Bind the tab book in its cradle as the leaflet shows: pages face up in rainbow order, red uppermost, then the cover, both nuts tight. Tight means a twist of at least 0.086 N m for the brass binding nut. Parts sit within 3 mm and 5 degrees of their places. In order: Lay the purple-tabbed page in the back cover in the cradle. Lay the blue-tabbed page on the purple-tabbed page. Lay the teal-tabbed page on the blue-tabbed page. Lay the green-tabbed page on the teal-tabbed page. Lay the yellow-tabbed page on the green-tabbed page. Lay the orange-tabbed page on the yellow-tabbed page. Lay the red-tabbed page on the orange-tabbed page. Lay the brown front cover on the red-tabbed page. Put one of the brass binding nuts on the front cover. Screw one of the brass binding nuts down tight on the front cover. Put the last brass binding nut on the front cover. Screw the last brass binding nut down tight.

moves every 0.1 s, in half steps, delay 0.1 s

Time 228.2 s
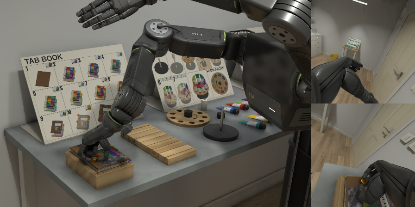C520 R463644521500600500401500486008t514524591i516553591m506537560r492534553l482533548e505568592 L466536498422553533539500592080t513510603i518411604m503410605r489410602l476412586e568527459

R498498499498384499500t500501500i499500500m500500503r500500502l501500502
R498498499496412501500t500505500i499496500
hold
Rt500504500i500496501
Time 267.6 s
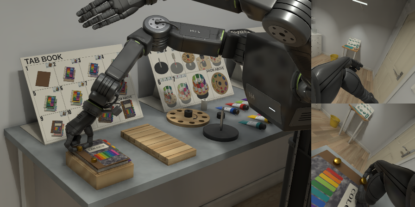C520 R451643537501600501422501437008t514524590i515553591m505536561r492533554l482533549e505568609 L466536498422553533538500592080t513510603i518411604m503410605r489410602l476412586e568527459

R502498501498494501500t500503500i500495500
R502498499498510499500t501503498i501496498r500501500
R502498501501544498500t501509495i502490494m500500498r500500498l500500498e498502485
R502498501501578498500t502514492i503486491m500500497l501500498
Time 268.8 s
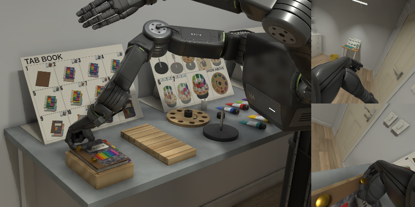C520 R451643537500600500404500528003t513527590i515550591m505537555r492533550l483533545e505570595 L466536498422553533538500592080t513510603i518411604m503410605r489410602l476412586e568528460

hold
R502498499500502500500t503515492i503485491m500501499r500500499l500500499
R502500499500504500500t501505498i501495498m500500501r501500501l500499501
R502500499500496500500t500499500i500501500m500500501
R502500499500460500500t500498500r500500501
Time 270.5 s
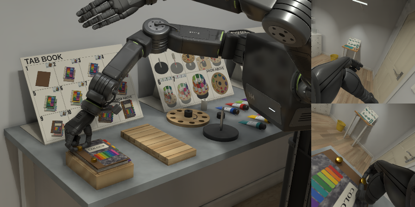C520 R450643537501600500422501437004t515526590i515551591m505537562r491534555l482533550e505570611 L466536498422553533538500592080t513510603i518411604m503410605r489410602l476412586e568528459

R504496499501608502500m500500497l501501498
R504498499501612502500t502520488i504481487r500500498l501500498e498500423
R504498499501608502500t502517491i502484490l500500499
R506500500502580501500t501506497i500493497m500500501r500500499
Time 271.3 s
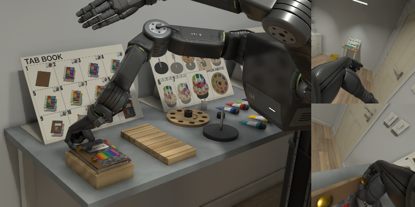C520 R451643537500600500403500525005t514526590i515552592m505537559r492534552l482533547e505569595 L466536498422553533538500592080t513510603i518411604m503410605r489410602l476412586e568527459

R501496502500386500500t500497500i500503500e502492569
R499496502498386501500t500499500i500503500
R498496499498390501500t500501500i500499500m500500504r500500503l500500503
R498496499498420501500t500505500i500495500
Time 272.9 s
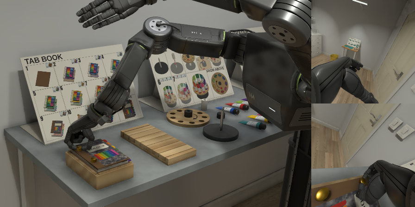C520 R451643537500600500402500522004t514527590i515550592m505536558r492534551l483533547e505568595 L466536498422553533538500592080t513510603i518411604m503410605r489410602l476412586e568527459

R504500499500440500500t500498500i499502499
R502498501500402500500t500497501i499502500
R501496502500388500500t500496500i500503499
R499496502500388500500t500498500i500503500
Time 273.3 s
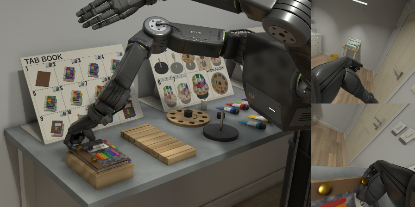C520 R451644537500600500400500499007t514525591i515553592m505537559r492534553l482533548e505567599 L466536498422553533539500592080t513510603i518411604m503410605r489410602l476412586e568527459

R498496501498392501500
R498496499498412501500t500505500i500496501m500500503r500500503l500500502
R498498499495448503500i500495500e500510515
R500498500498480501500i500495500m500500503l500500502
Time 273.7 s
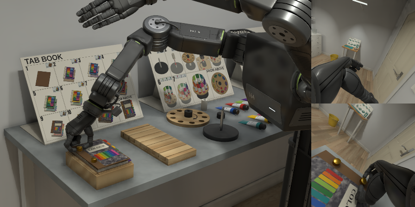C520 R451643537501600501421501439010t514523591i515555592m505536560r492534553l482533548e505569609 L466536498422553533538500592080t513510603i518411604m503410605r489410602l476412586e568527459

Rt500498500i500494500
R504498499500520500500t501505497i501493496m500500499r500500499e501504498
R502498501501556498500t502514493i503486491m500500498r500500498l500500498
R502496501500588500500t503521488i504482486m500500497r500500497e497500466
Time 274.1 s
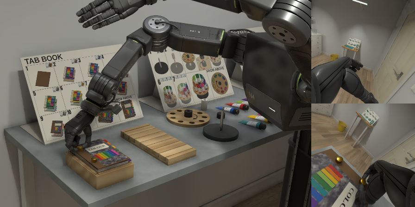C520 R450643537500600500425500434005t514525591i515550592m505536562r492534555l482533550e505569610 L466536498422553533538500592080t513510603i518411604m503410605r489410602l476412586e568527459

R502494501499604502500i504483488m500500497l501500498
R504494499499610502500t503521488i504481487r500500498l501500498
R504496501501612502500m500500497r500500498
R506498500501598502500t502512494i502489494m500500499r500500499
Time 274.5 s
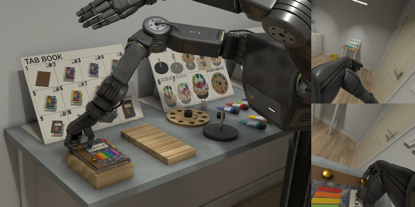C520 R450643537501600499401501486002t514527590i515549591m505536558r492534553l483533548e505568603 L466536498422553533538500592080t513510603i518411604m503410605r489410602l476412586e568528460

R506500500501564502500t500501499i500499499m500500501r500500501l500500501
R506500500502514501500t500499500i500501500
R504498501502456501500t500498500
R501496502500412500500t500497501i500501499
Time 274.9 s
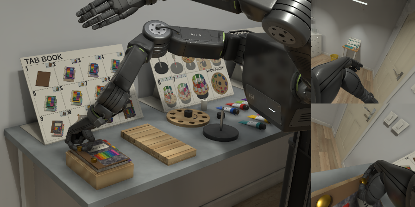C520 R451644537500600500404500528004t513526590i515551592m505536558r492533552l482533547e505570594 L466536498422553533538500592080t513510603i518411604m503410605r489410602l476412586e568528460

R501496502500390500500t500497500i500501499
R499496502498386499500t500497499i500503499
R500496500498388501500t500499499
R498496499498402501500t501504500i499501500m500500504r500500503l500500502
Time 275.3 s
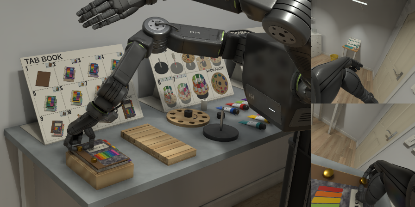C520 R451643537501600501405501470009t513523590i515553591m505536559r492534553l482533548e505569606 L466536498422553533539500592080t513510603i518411604m503410605r489410602l476412586e568528459

R498498499497438503500t501504501i499501501
Rt501504501e499504502
R502498499498496501500t501503500
R502498499500514500500t501501499i501497499m500500499
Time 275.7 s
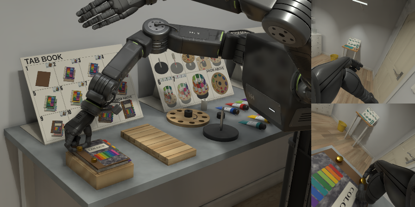C520 R450644537500600500427500432007t514526591i514555592m505536562r492533556l482533550e505571611 L466536498422553533538500592080t513510603i518411604m503410605r489410602l476412586e568528459

R502498499501548498500t501508495i502490495m500500498r500500498l500500498
R502498501501582498500t502516491i503484491m500500497
R502496501500602500500t502519489i503483489m500500497r500500497
R504496499499610502500t503518490i502484491m500500497l501500498
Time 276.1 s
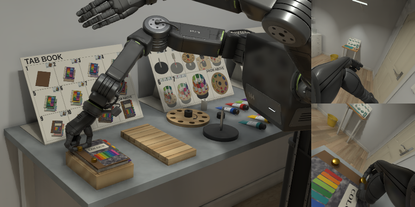C520 R450644537501600500413501451004t514527589i516551590m505536561r492534554l482533548e505568608 L466536498422553533538500592080t513510603i518411604m503410605r489410602l476412586e568528460

R504496499501612502500t504520489i500483490m500500497r500500498
R504498499501602502500i502483489r500500498l501501498
R502498499501568502500m500500497r500500498l500500498
hold
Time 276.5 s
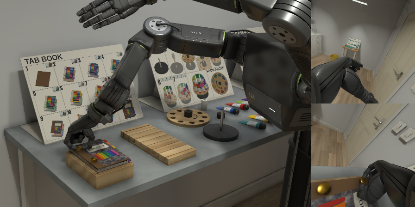C520 R451643537500600499401501515003t513528590i516551591m505536557r492533552l483533546e505568597 L466536498422553533538500592080t513510603i518411604m503410605r489410602l476412586e568528460

Rt505520487m500500497r500500498l500500498
hold
hold
R502500499500502500500t503513493i503488493
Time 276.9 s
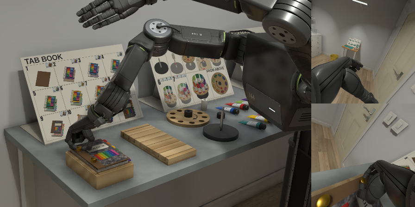C520 R451643537500600500404500529003t514528590i515551591m505536554r492533550l482533544e505569593 L466536498422553533538500592080t513510603i518411604m503410605r489410602l476412586e568528460

R502500499500498500500t501503499i501497499m500500501
R502500499501466498500t500499500i499500500r500500501l500500501
R501500496501426498500t501498500i495502500
R500498500500396500500t500497500i497502500
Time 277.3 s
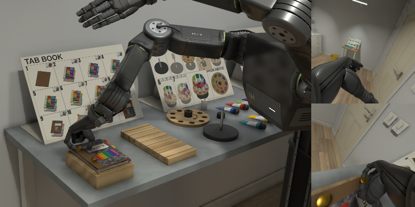C520 R451643537500600500403500524004t513528590i517552592m505536554r492533549l482534544e505569594 L466536498422553533539500592080t513510603i518411604m503410605r489410602l476412586e568528460

R501496502500386500500t500497501i499503500
R499494502498386501500t499496500i499504500
R498496501498392501500t501501500i500498500m500500507r499500505l500499505
R498496499497424503500t502505499i501495500m500500508
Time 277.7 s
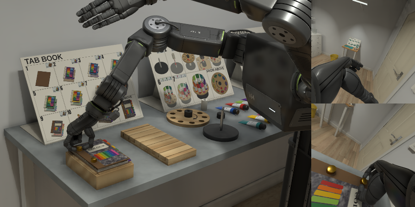C520 R451643537501600501409501460009t513524591i515555592m505536555r492533550l482534545e505568607 L466536498422553533538500592080t513510603i518411604m503410605r489410602l476412586e568528459

R500498500t502505500e500506508
R502500499498490499500t501504500i501495500
R502498499498504499500t500501499i500498499
R502498501501534498500t501509495i502490494m500500498r500501499l500501499
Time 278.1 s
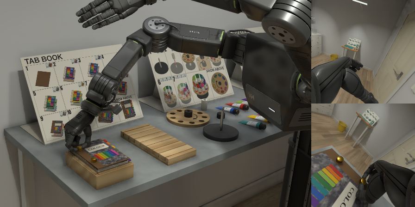C520 R450643537500600500427500432005t514526591i515551592m505536562r491533555l482532550e505569610 L466536498422553533538500592080t513510603i518411604m503410605r489410602l476412586e568528459

R502498501501568498500t502517490i503484489m500500497r500500497l501500498
R502496501500596500500t503520488i504481487
R504496501499608502500m500500497r500500498l501500498
R504496499501612502500t503520488i504480487m500500497r500500498l501500498
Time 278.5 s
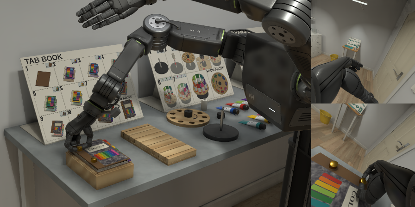C520 R450644537501600500412501453004t514527590i516550591m505536560r491534553l482533548e505567606 L466536498422553533538500592080t513510603i518411604m503410605r489410602l476412586e568528459

R504498499501610502500t503518490i504483489m500500498l500500499
R506498500501584502500t501508496i502492496m500500501r500500499
R506500500502548501500t500499500i500500499r500500501l500500501
R504500499502490501500i500501500m500500502
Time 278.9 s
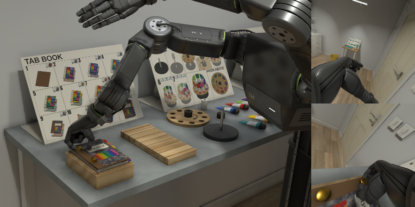C520 R451643537500600499403500522003t515527591i515550592m506536557r491533551l482533547e505567594 L466536498422553533538500592080t513510603i518411604m503410605r489410602l476412586e568528460

R502500501500436500500t500498500i500502500
R501498502500400500500t500497500i500502500
R501496502500386500500t500495501i500504500
R499496502498388499500t499497500i499504499
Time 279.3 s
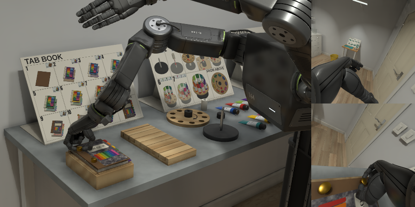C520 R451644537500600500400500498007t514525591i515553592m506536559r491533552l482533547e505567600 L466536498422553533538500592080t513510603i518411604m503410605r489410602l476412586e568528459

R498496501498392501500t500499500
R498496499498416501500t500505500i500495500m500500503r500500503l500500503e502514532
R500498500497452503500i500495500
R500498500498484501500l500500502
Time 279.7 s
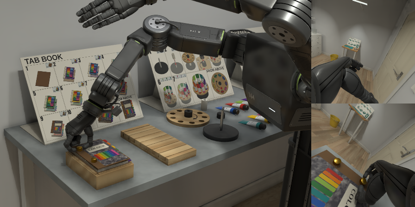C520 R451643537501600501422501438010t514523591i514556591m506536560r491533553l482533548e505568609 L466536498422553533538500592080t513510603i518411604m503410605r489410602l476412586e568527459

Rt500501500i500495500
R502498501501522498500t501501498i501496498e500504494
R502498501501558498500t501510494i502489494m500500498r500501498l500500498e498502483
R502498501500590500500t502518489i504483488m500500497r500500497l501500498
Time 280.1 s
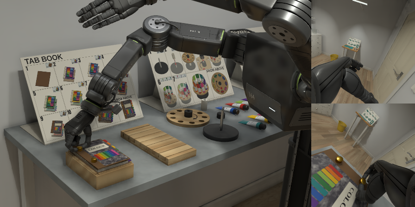C520 R450643537500600500424501435005t514525591i515551592m506536562r491533555l482533550e505569610 L466536498422553533538500592080t513510603i518411604m503410605r489410602l476412586e568527459

R502496501499608502500t503519489i504483488
R504496499499612504500t503520489i504481488m500500497r500500498l501501498
R506496500501612502500m500500497r500500498
R506498500501594502500t502511495i502489495m500500499r500500499l500500499
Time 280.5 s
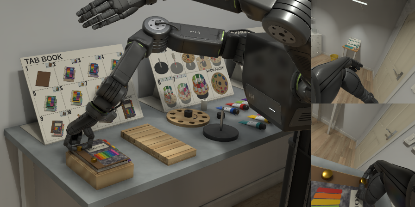C520 R450644537501600499401501488004t514527590i515550591m506536559r492534553l483533548e505568603 L466536498422553533538500592080t513510603i518411604m503410605r489410602l476412586e568527459

R506500500502560501500t500500499i500500499m500500502r500500501l500499501
R504500499502506501500t501499499i500501499
R504500501502450501500t500498500i500502499
R501498502500410500500t500497501i500502500
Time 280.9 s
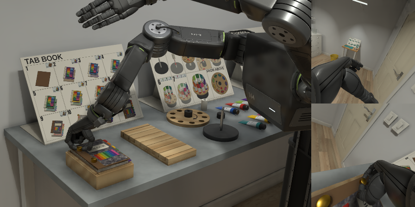C520 R451644537500600500404500527005t513526590i515551592m506536559r492534553l482533548e505570594 L466536498422553533538500592080t513510603i518411604m503410605r489410602l476412586e568527459

R501496502500390500500t500496501i500502500
R499496502498386499500t500498500i500503500
R500496500498388501500t500500499i500502500
R498496499498406501500t501505499i500496500m500500503r500500503l500500502
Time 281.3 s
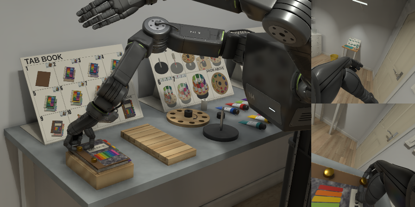C520 R451644537501600501405501468010t513522591i515554591m506536560r492534553l482532548e505569606 L466536498422553533539500592080t513510603i518411604m503410605r489410602l476412586e568527459

R498496499497442503500t501505500e502508517
R500498500498476501500r500500502
R502500501498496499500t501500500i500499500
R502498499498516499500t500505497i501494497m500500499r500500499
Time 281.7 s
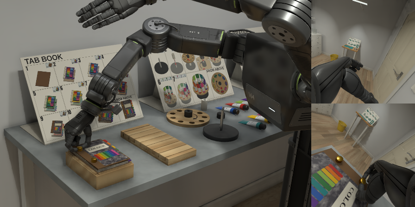C520 R450643537500600501426500433005t514526590i515551592m506536562r492534555l482532550e505570611 L466536498422553533538500592080t513510603i518411604m503410605r489410602l476412586e568527459

R502498501501552498500t501513493i503487492m500500497r500500498l500500498
R502496501500584500500t502520489i504481487r500500497l501500498
R502496501500604500500i504482488m500500497
R504498499499610502500t503520488i504481487m500500497r500500498l501501498
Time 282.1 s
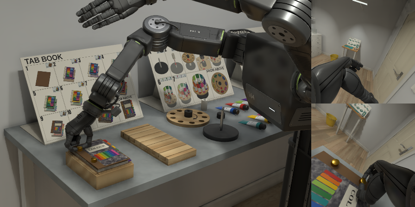C520 R450644537501600500412501453004t514527590i515550591m506536560r492534554l482532549e505568608 L466536498422553533538500592080t513510603i518411604m503410605r489410602l476412586e568527459

R506498500501612502500r500500498
R506500500501598502500t502513494i502487493m500500499r500500499l500500499
R506500500502566501500t500502499i500497499m500500501r500500501l500499501
R504500499502520501500t500499500i499501500m500500502
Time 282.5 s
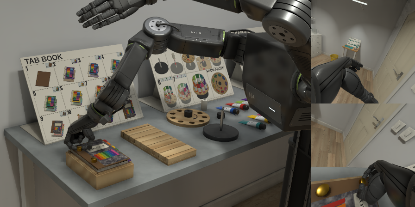C520 R451643537500600499401500517003t513527590i516550592m506536557r492534552l483533547e505568596 L466536498422553533538500592080t513510603i518411604m503410605r489410602l476412586e568527459

R504500499502462501500t501498500i498502500
R502500501500416500500t501497501i499502500
R501498502500392500500t500496501i499502499e501490573
R499496502500386500500t500496500i500503499
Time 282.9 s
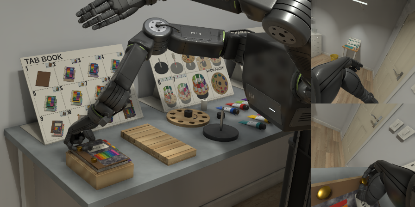C520 R451644537500600500400500506006t513525590i515552592m506536559r492534553l482532548e505568598 L466536498422553533538500592080t513510603i518411604m503410605r489410602l476412586e568527459

R500494500498390499500t500499499
R498496499498400501500t501504499i500497500m500500503r500500503l500501502
R498496499495434503500i500496501
R500498500t501504500
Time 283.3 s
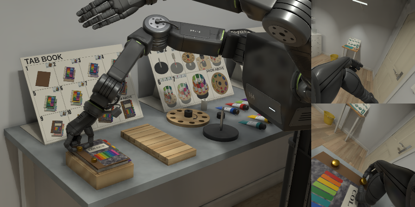C520 R451644537501600501418502443010t513523590i515554591m506536560r492533553l482532548e505568609 L466536498422553533538500592080t513510603i518411604m503410605r489410602l476412586e568527459

R502498501498492499500t501503500i501495500l500500501
R502498501500508500500t501502499i501496498
R502498501501540498500t501510495i502489493m500500498r500500498l500500498e499504489
R502498501500576500500t502518490i503483488m500500497
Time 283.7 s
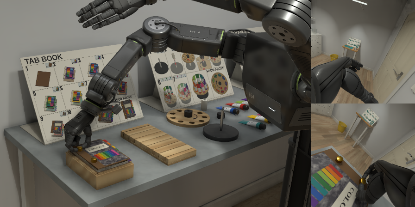C520 R450643537500600500426500433005t514526591i515551592m506536562r492534556l482533550e505569610 L466536498422553533538500592080t513510603i518411604m503410605r489410602l476412586e568527459

R504496501500600500500t503519489i504482488r500500497l501500498
R504496499501610502500t503520488i504481487m500500497l501500498
R504498499501612502500t504520488m500500497r500500498
R504498499501606502500r500500498l500500498
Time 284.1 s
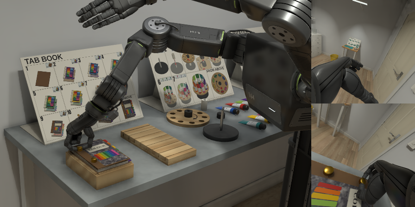C520 R450644537501600500402501480004t514527590i515550591m506536559r492533553l483533548e505569605 L466536498422553533538500592080t513510603i518411604m503410605r489410602l476412586e568528460

R504498499501574502500m500500497r500500498l500500498
hold
Rm500500497r500500498l500500498
hold
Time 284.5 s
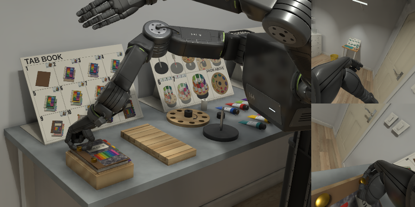C520 R451643537500600500404500528003t513527590i515550592m506536555r492533551l482533545e505570594 L466536498422553533538500592080t513510603i518411604m503410605r489410602l476412586e568528460

hold
R502500499500504500500t503516491i503484490m500501499r500500499l500501499
R504500499500500500500t501506497i501494497m500501500r500501500l500501500
R502500499500466500500t500499500i500501500m500500501r500500501l500500501
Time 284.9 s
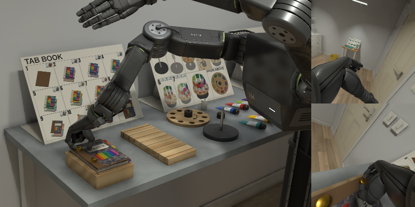C520 R451643537500600500404500530004t513527590i515550592m506537553r492533549l482534544e505570594 L466536498422553533538500592080t513510603i518411604m503410605r489410602l476412586e568528460

R502500499501424498500t500498500r500500501
R502498501500396500500t501497500i500502500
R501496502498386499500i500502500
R499496502498386499500t500496500i499505499m500500501r500500501l500500501
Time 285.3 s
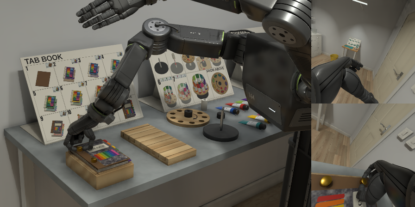C520 R451644537500600501401501485007t513525590i515553592m506537554r492533550l482533545e505569601 L466536498422553533538500592080t513510603i518411604m503410605r489410602l476412586e568528459

R498496499498392501500t501501500i499500499m499500508r500500506l500499505
R498496499497424503500t501505501
R500498500t501505500i500500501
Rt501504500i500501500e500500500
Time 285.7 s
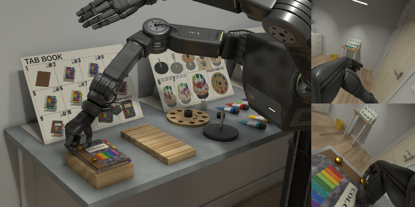C520 R450644537500600501425500434007t514526591i515554591m505536561r492533555l482532549e505571611 L466536498422553533538500592080t513510603i518411604m503410605r489410602l476412586e568528459

R502498499498504499500t501502498i501496499r500501500
R502498499501534498500t501509495i502489495m500500498r500500498l500501499
R500498500501570498500t502516490i503483490m500500497r500500497l501500498
R502496501500596500500t502519489i503483489l501501498
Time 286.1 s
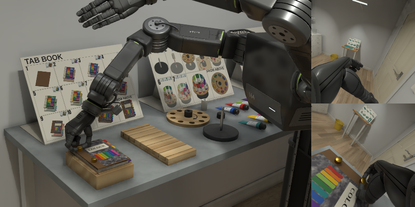C520 R450644537501600500420501441004t515527590i515551591m505536561r492534555l482533549e505570610 L466536498422553533538500592080t513510603i518411604m503410605r489410602l476412586e568527459

R502496501499608502500t503520488i503483489m501500497r500500497l501501498
R504498499501612502500i502482489l501500498
R504498499501610502500t503517490i502484490m500500498l500500499
R504500499502584501500t501507496i501493496m499500500r500500501
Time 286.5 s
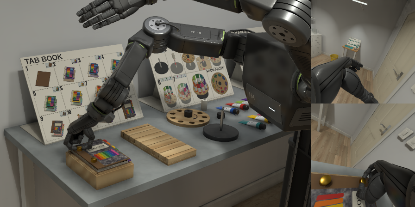C520 R451643537501600499400501501003t514528590i516551591m506537558r492534552l483533547e505568602 L466536498422553533538500592080t513510603i518411604m503410605r489410602l476412586e568527459

R504502499502548501500t500499500i501500500m499500502l500500501
R504500499500490500500t500498500i500501500m500500502
R502500499500436500500t500498501i500502500
R502498501500400500500t500497501i500502499
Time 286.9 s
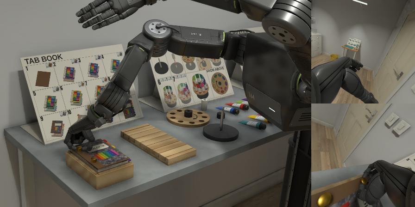C520 R451644537500600500402500521005t514526590i516552591m505536559r492534553l482533547e505569594 L466536498422553533538500592080t513510603i518411604m503410605r489410602l476412586e568527459

R501496502500388500500t500497500i500503499e502496571
R499496502498386501500t500498499
R498496501498390501500i499502501m500500503r499500503l500500503
R498496499497416503500t501505500i499497501
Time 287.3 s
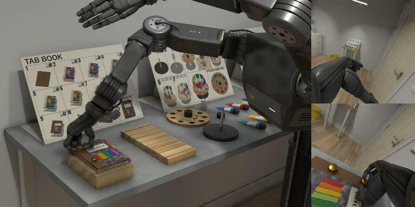C520 R451644537501600501411501455010t514523590i516555590m505537559r492534553l483533547e505568606 L466536498422553533538500592080t513510603i518411604m503410605r489410602l476412586e568528459

R500498500497454503500t501504500
Ri500496500
R502498499498500499500t500498500i500495500
R500498500501526498500
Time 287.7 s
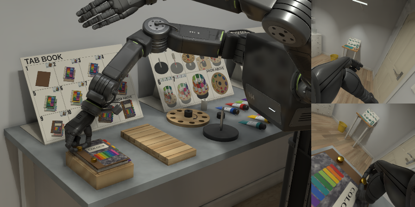C520 R450644537500600500427500432005t515526590i515552591m505536562r491534556l482533550e505570611 L466536498422553533538500592080t513510603i518411604m503410605r489410602l476412586e568528459

R500498500501562498500t500503498i500496498r500500499l500500499
R502498501500592500500t501513494i502490494m500500498r500500498l500500498
R504496501499608502500t503520489i504484489m500500497r500500497
R506496502501612502500t503520489i504483489l501500498e498494423
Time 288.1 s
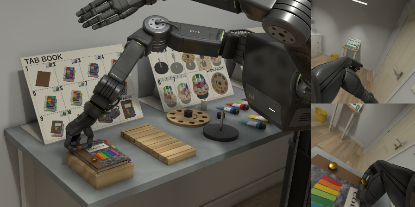C520 R450644537501600500407501465004t514526590i515550591m505536561r491534554l482533549e505568607 L466536498422553533538500592080t513510603i518411604m503410605r489410602l476412586e568528459

R506496502501612502500t503521489m500500498
R506498500502590501500t501510495i502491495m500500499
R506500500502556501500t500499500i500500499m500500501r500500501l500500501
R504500501502500501500t500498500i500501500
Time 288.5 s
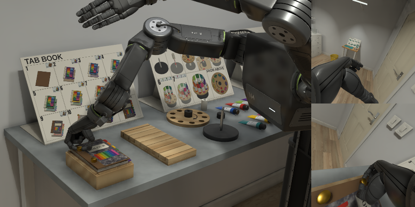C520 R451644537500600499403500525004t513527590i515551592m505537559r491533553l482533548e505568595 L466536498422553533538500592080t513510603i518411604m503410605r489410602l476412586e568527459

R504498501500444500500t500497500i499502500
R501496502500406500500t500497500i500502500
R501496504500388500500t500496500i500503499
R499498502499386502500t500499500
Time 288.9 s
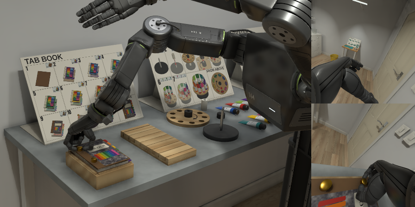C520 R451644537501600500400501492008t514524590i515553591m505536560r491533554l482533549e505567599 L466536498422553533539500592080t513510603i518411604m503410605r489410602l476412586e568527459

R498498501498390501500i499503500m500500501r500500501l500500501
R498496499498410501500t501504500i500496501m500500503r500500502
R498496499498446501500t501505500i500496501
R500498500
